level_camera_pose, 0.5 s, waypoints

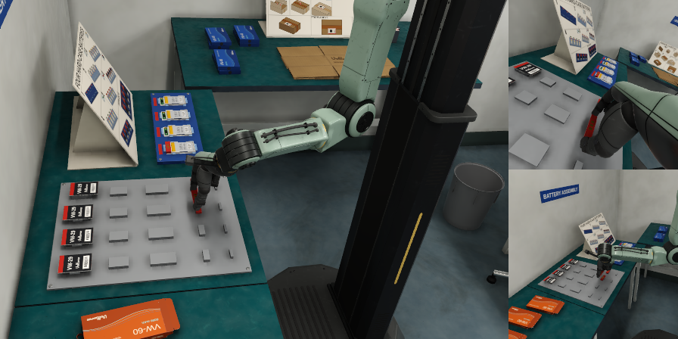R -67 850 1033, -24 97 -6, -20 1 98, 31, tips 19 21 148, 20 90 150, 8 52 80, -13 50 72. Base. Camera 911, 6 59 81, 100 -9 0
R483712508476597494480501598031t500500500i500500500m500500500r500500500 B500500500

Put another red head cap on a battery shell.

R467712555475597495480500598017t500504499i500494499m500500501
